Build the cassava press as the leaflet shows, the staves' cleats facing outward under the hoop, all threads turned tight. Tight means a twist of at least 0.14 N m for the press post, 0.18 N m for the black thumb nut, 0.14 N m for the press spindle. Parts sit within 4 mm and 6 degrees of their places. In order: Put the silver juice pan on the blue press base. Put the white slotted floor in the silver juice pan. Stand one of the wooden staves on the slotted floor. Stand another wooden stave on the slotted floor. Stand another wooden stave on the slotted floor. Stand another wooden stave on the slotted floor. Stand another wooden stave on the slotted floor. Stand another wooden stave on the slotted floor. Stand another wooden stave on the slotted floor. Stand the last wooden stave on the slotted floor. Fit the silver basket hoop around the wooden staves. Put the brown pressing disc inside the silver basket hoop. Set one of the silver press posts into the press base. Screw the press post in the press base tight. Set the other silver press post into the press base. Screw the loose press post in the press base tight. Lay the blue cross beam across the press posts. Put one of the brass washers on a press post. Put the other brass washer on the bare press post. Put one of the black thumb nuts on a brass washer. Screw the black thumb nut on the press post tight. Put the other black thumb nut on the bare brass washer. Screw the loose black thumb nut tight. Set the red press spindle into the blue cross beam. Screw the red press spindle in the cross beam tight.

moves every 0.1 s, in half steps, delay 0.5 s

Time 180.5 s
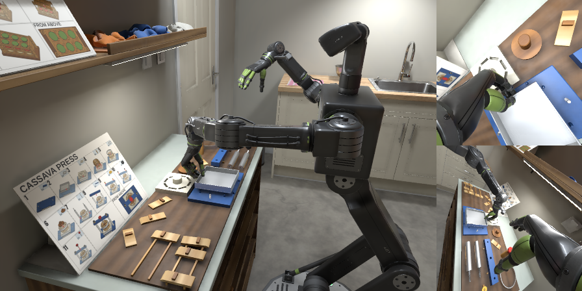C523 R538582609480597483426474438096t515488623i521606624m504606625r487607622l472604602e618592638 L481656539548587486584450479001t515461624i524445625m506444625r490458556l478458551e510583471

L501504498
L502504496
L502504496
L502506496
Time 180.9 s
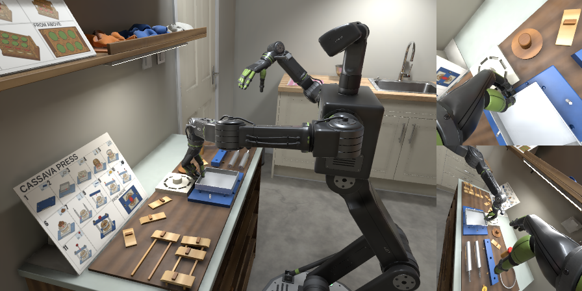C523 R538582609480597483426474438096t515488623i521606624m504606625r487607622l472604602e618592638 L481657539547587486585451479001t515461624i524445625m506444625r490458556l478458551e510584471

L502504496
L502496496
hold
L501496498
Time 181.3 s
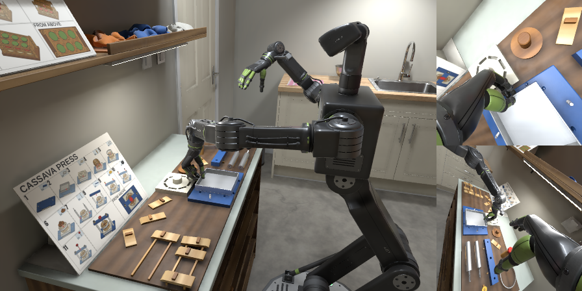C523 R538582609480597483426474438096t515488623i521606624m504606625r487607622l472604602e618592638 L481659539547587486585451479001t515461624i524445625m506444625r490458556l478458551e510585471

hold
hold
hold
L504498497500500500500t502485494i498506498m500507496r500499500
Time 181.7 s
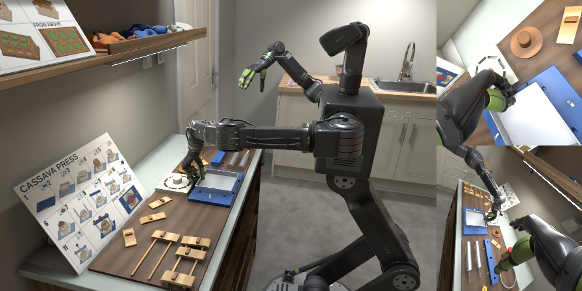C523 R538582609480597483426474438096t515488623i521606624m504606625r487607622l472604602e618592638 L481659539547587487585451479001t515461624i524446625m506444625r490458556l478458551e510585471

Lt501496499i499502500m500502499r500499500
Lt500501500i500499500m500499500r500501500
L502496496t500504500i501497499m500496500r500501500
L502482496t500506499i501495499m500494500
L502464496t500502500i500499500m500498500r500501502l500501501
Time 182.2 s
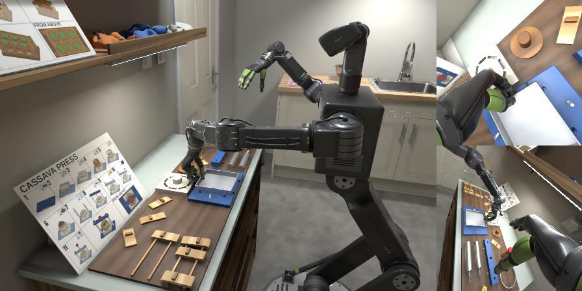C523 R538582609480597483426474438096t515488623i521606624m504606625r487607622l472604602e618592638 L481659539547587486585451479001t515461624i524446625m506444625r490458556l478458551e510585471

L499448497501500503500t500508500i500492500m500492500r500502503
L490440497503500508500t500518500i499481500m500482500r500501505l501502505
L464444495508502524500t500522500i499480500m500480500l500501504
L439456491511502540500i499484500m500485500r500500503l500501503
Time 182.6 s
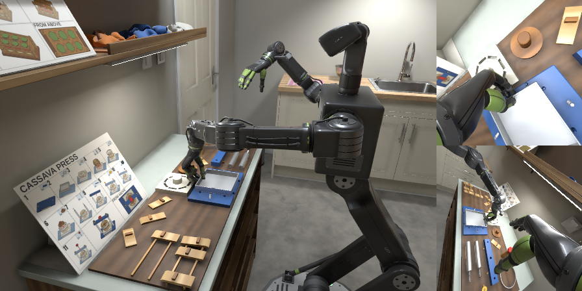C523 R538582609480597483426474438096t515488623i521606624m504606625r487607622l472604602e618592638 L481659539547587486585451479005t515463624i524444625m506443625r490458556l478458551e510585471

L424476489515502549500t500508500r500500502l501502503e495478470
L420492489516502551500r500500502l501501503e497488471
L441500492513502541500r500500502e497498485
L466504496508502524500r500500502
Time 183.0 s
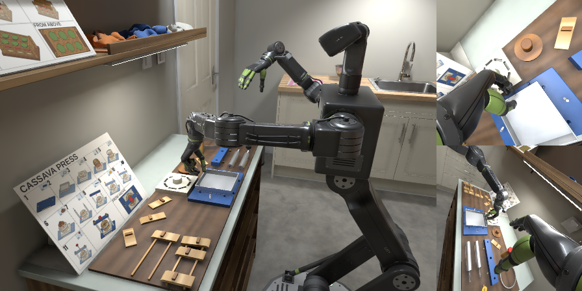C523 R538582609480597483426474438096t515488623i521606624m504606625r487607622l472604602e618592638 L480650539545589487586454479024t515472624i524434625m506432625r490460559l478459553e509580469

L484504496504500514500r500500502l500500502
L491502495503500508500
Lr500500501
L499500497
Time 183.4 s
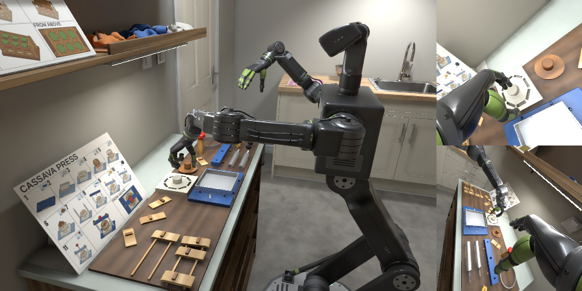C523 R538582609480597483426474438096t515488623i521606624m504606625r487607622l472604602e618592638 L463645538513599496596486474055t515489624i523419625m506418625r490460563l479462557e508575463

hold
hold
hold
L501518498
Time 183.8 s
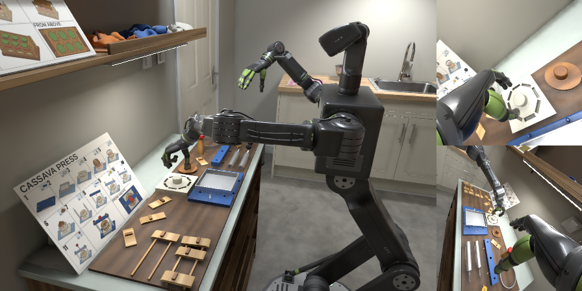C523 R538582609480597483426474438096t515488623i521606624m504606625r487607622l472604602e618592638 L457646538500600500596500473056t515489624i523418625m506418625r490460565l479461560e508576461

L499540497
L500548496
L499544497
L501536498
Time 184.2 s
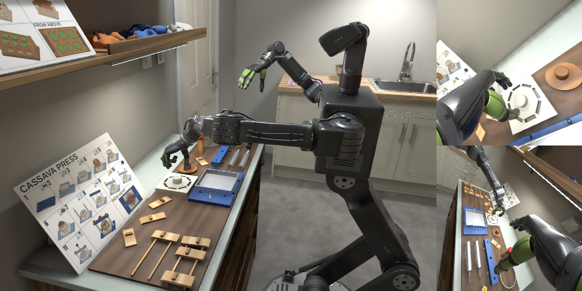C523 R538582609480597483426474438096t515488623i521606624m504606625r487607622l472604602e618592638 L457646538500600500596500473056t515489624i523418625m506418625r490460566l479461560e508576461

L502526496t500495500i500505500m500505500
L502514496e502506505
L501506498t500495500i500505500e502502505
Lt500496500i500504500m500504500e501500507
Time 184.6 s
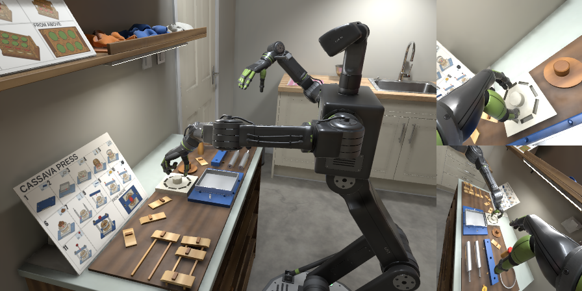C523 R538582609481597483426474438096t515488623i521606624m504606625r487607622l472604602e618592638 L457654538500600500596500473056t515489624i523418625m506418625r490460566l479461560e508580462

Lt500496500i500504500m500504500
Lt500496500i500504500m500504500
Lt500496500i500504500m500504500
Lt500496500i500504500m500504500
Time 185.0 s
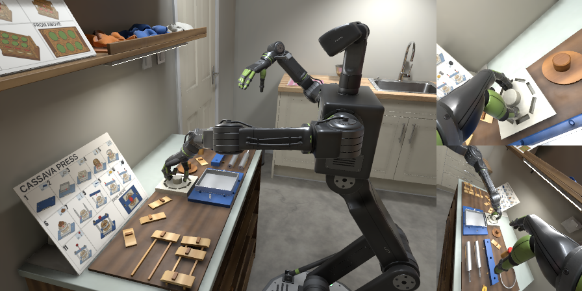C523 R538582609480597483426474438096t515488623i521606624m504606625r487607622l472604602e618592638 L457659538500600500596500473047t515485624i523423625m506422625r490460566l479461560e508584463

Lt500501500m500504500
Li500499500m500504500
Lt500492499i500502500m500502500l500500499
Lt502478495i499509498m500508497r500499498l500499498
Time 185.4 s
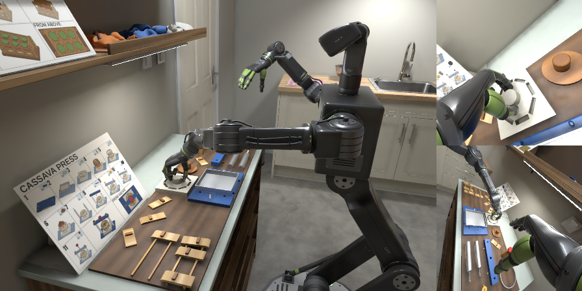C523 R538582609480597483426474438096t515488623i521606624m504606625r487607622l472604602e618592638 L457660538500600500596500473038t515480624i523428625m506427625r490460566l479461560e508584464

Lt502473493i499512498m500511496r500500497l501500497
Lt502479495i499509498m500510496l501499497
Lt502477494i499511498m500511496r500500497
Lt502476493i499511497m500512496r500500497l501500498
Lt502473492i498513496m500514495l500500498
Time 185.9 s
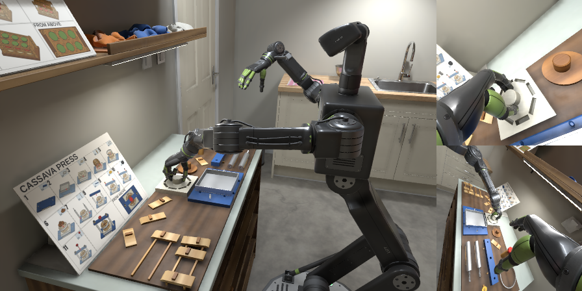C523 R538582609480597483426474438096t515488623i521606624m504606625r487607622l472604602e618592638 L457660538500600500596500473035t515480624i523429625m506429625r490460566l479461559e508584464

Lt502472492r500500497l500500498
L502494496t502471491l500500498
L502478496i498513497m499514495r499499497l500499498
L504458497t502470491m499515495l500499498
L517432498t503467489i498516496m499516494
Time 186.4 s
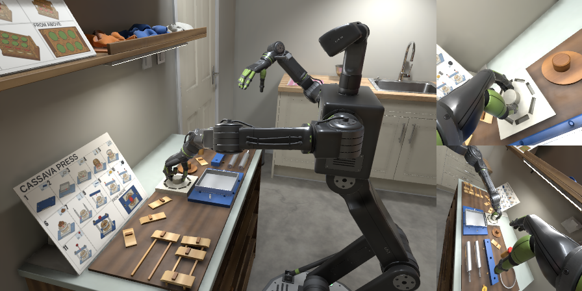C523 R538582609481597483426474438096t515488623i521606624m504606625r487607622l472604602e618592638 L457660538500600500596500473032t515478624i524431625m507430625r491460561l479461555e508584464

L540416496t503465487i498517495m499518493r500499499l500499499e499446477
L566422494l500499499e500444475
L591446491m500518493r500499499e501456476
L608472489500498500500r500499499e502470479
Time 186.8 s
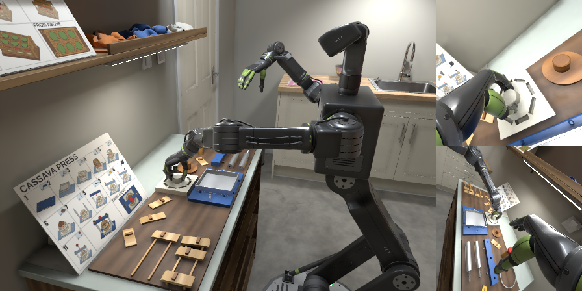C523 R538582609481597483426474438096t515488623i521606624m504606625r487607622l472604602e618592638 L457656538500600500596500473032t515477624i523431625m506430625r490459558l479460552e508582462

L612488489e502480488
L612502489e501490498
L607508491e500500504
L581512493e500506513
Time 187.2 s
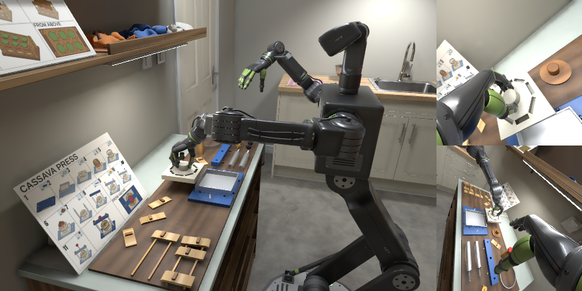C523 R538582609480597483426474438096t515488623i521606624m504606625r487607622l472604602e618592638 L467643537500600500596500473031t515477624i523431625m505430625r490458557l478458551e508573458

L548516496e499510511
L520512497e499508506
L508510497e500506509
hold
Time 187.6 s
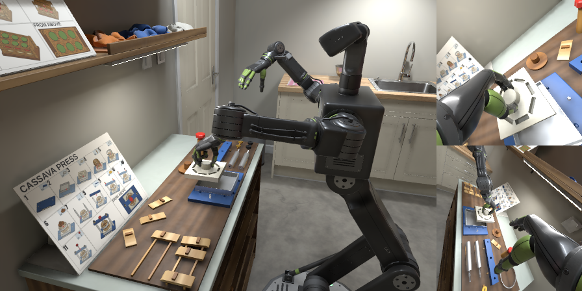C523 R538582609481597483426474438096t515488623i521606624m504606625r487607622l472604602e618592638 L490641535499600500597501474031t515477624i524431625m506430625r490458556l478458551e508569455

L501500498
hold
L502498496
hold
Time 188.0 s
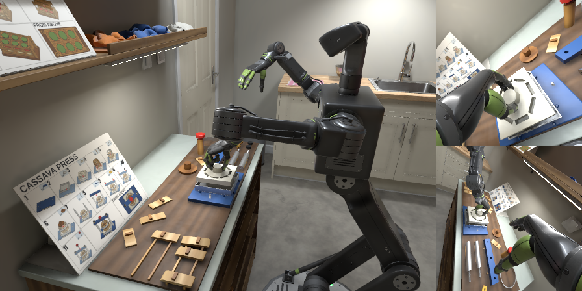C523 R538583609481597483426474438096t515488623i521606624m504606625r487607622l472604602e618592638 L499645534499600500597500474031t515477624i524431625m506430625r490458556l478458551e508570456

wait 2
L501498498
L501502498502502501500
L504506497502504501500
L502506496
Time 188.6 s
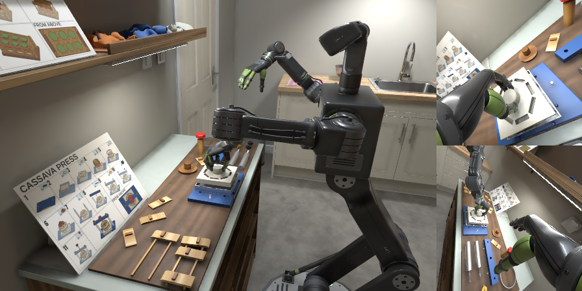C523 R538582609480597483426474438096t515488623i521606624m504606625r487607622l472604602e618592638 L499646534500600500597500474031t515477624i524431625m506430625r490458556l478458551e508571457

L502504496
L501502498
L503500499
L503500499
L502502496t502466488r500499500
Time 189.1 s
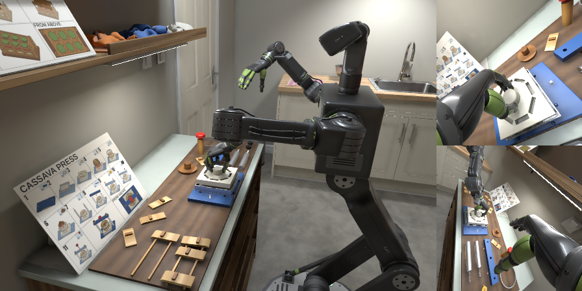C523 R538582609480597483426474438096t515488623i521606624m504606625r487607622l472604602e618592638 L499647534500600500596501473031t515477624i524431625m506430625r490458556l478458551e508572456

L502502496
L501502498
L501502498
L501500498
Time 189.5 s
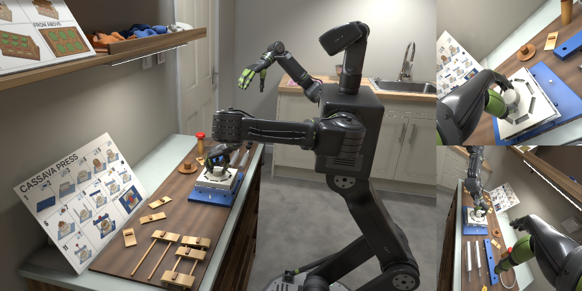C523 R538582609480597483426474438096t515488623i521606624m504606625r487607622l472604602e618592638 L499648535499600500596501472031t515477624i524431625m506430625r490458556l478458551e508573456

L501498498
hold
hold
L502502496
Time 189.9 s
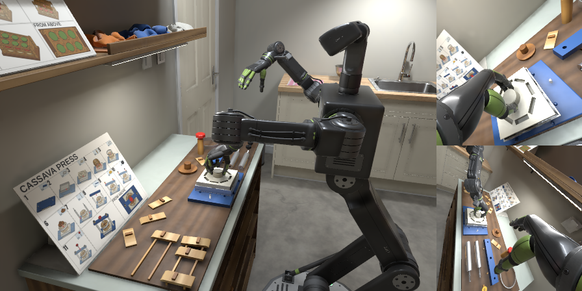C523 R538582609481597483426474438096t515488623i521606624m504606625r487607622l472604602e618592638 L499650535500600500596501472031t515477624i524431625m506430625r490457556l478458551e508573456

L502506496
L502510496
L501510498
L501508498
L501504498
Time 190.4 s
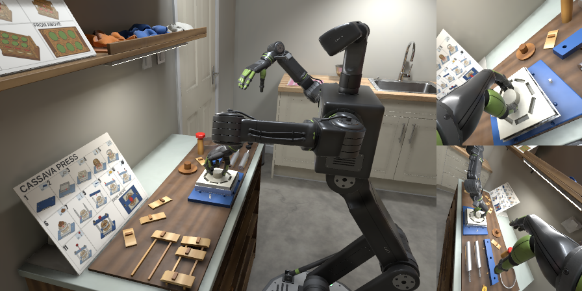C523 R538582609480597483426474438096t515488623i521606624m504606625r487607622l472604602e618592638 L499650535499600500596501472031t515477624i524431625m506430625r490457556l478458551e508574457

hold
hold
L502498496t501474492i499514496m500514495
Lt500491498i500505499m500505499
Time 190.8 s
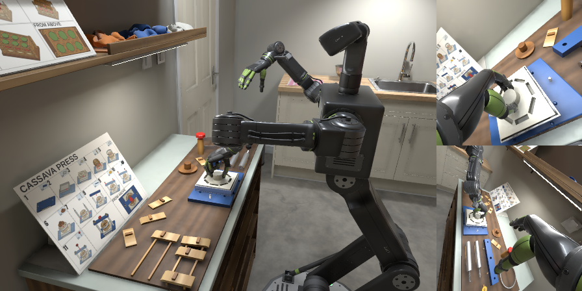C523 R538582609480597483426474438096t515488623i521606624m504606625r487607622l472604602e618592638 L499653534500600500596501472031t515477624i524431625m506430625r490457556l478458551e508576457

Lt500501500i500499500m500499500
L504496497t500503500i499497500m500497500
L504480497t500504500i499495500m500495500
L501460498t500513500i499486500m500487500r500502503l500501501e502472501
L501450498t500510500r500503504l501502505
L502454496t500506500i500493500m500494500r500502506l500501504
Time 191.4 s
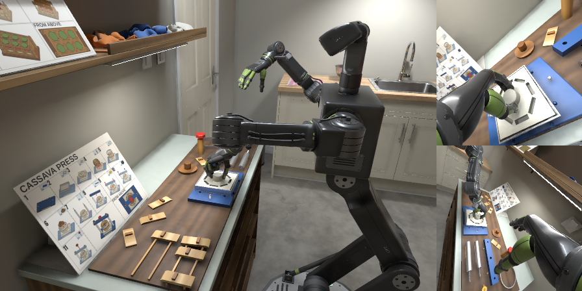C523 R538582609480597483426474438096t515488623i521606624m504606625r487607622l472604602e618592638 L499654535499600500596501473033t515478624i524430625m506429626r490457556l478458551e508577457

L502472496i501500500m500500499l500501503
Lr500500503l500500502
Lm500501500r500500502
Li500501500r500500502l500500502
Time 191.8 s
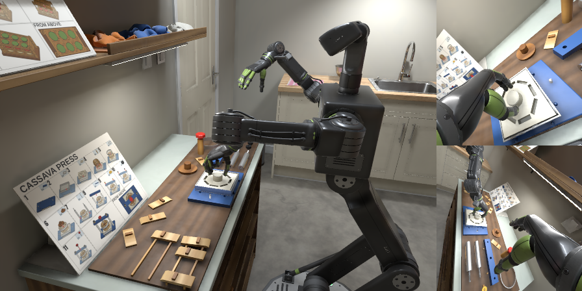C523 R538582609480597483426474438096t515488623i521606624m504606625r487607622l472604602e618592638 L499649535499600500596501473051t515486625i523420626m506420626r490458558l478459552e508574457

hold
Lt500502500i499497500m500505498
Lt500509501i496489501m499519489r500500501
Lt500517500i495484500m499532472l501500501
Lt500520499i494481498m500532460r500500501
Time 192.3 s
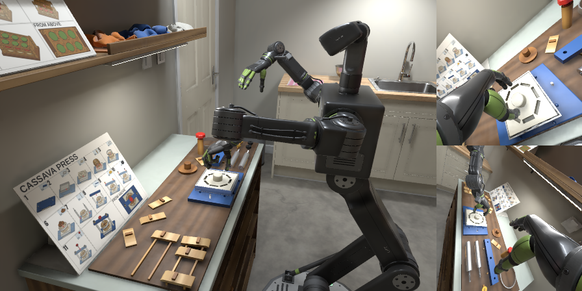C523 R538582609480597483426474438096t515488623i521606624m504606625r487607622l472604602e618592638 L499644534499600500596501473057t515489625i524418626m506417625r490460564l478460557e508570455

Lt500514498i494487497m501519462r500500501
Ll500500501
Lm501501491
Lm500500497
hold
